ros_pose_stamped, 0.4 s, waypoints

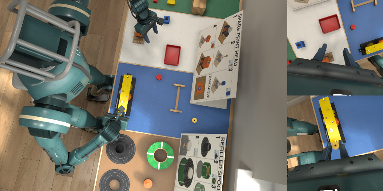R 287 -100 92, 4 53 -85, 100 -8 -1, 24. L 379 290 175, 31 -17 -94, -49 -87 -1, 54. Base. Camera 424 -275 1368, -3 22 -98, 99 16 1
right_pose: {position: {x: 0.2873, y: -0.1003, z: 0.0924}, orientation: {x: -0.707, y: -0.651, z: -0.199, w: 0.189}}
right_gripper: {position: 0.0239}
left_pose: {position: {x: 0.3790, y: 0.2900, z: 0.1747}, orientation: {x: 0.951, y: -0.252, z: 0.171, w: 0.042}}
left_gripper: {position: 0.0536}
base: {forward: 0.0000, left: 0.0000, turn_left: 0.000}

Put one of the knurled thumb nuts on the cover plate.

right_pose: {position: {x: 0.2873, y: -0.0936, z: 0.0882}, orientation: {x: -0.708, y: -0.651, z: -0.199, w: 0.189}}
right_gripper: {position: 0.0159}
left_pose: {position: {x: 0.3787, y: 0.2899, z: 0.1746}, orientation: {x: 0.952, y: -0.252, z: 0.171, w: 0.042}}
base: {forward: 0.0000, left: 0.0001, turn_left: 0.000}
